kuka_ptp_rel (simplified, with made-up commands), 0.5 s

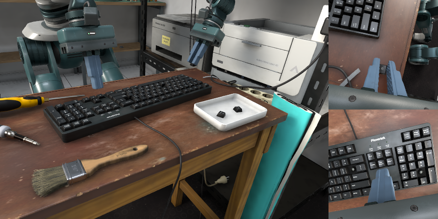R joints 94 39 -111 113 -113 68 82, 459 -141 73, 30 -1 -96, -2 -100 0, 0. L joints 53 69 -69 106 -78 65 -66, 402 246 52, -3 -51 -86, -100 7 0, 14. Torso joints 293. Base. Camera 921 -359 289, -64 60 -49, 65 75 7

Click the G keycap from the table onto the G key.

L: PTP_REL {A1 0.39, A2 -5.91, A3 -1.75, A4 13.58, A5 -32.37, A6 -8.84, A7 62.42}
L: GRIP(10.4)
